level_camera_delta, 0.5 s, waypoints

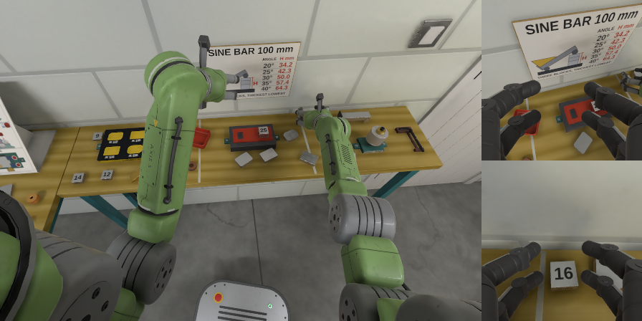R 264 678 648, -1 57 82, 99 -9 7, 43, tips 18 -30 147, 18 30 147, -18 30 147, -18 -30 147. L -60 407 488, 16 63 76, 98 0 -21, 46, tips 18 31 147, 18 -31 147, -18 -32 146, -18 31 147. Base. Camera 721, 0 84 54, 100 0 0

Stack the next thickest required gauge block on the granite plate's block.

R501516505500500500499t500500500i500500500m500500500r500500500 L500499500t500501500i500500500m500500500r500500500 B500500500
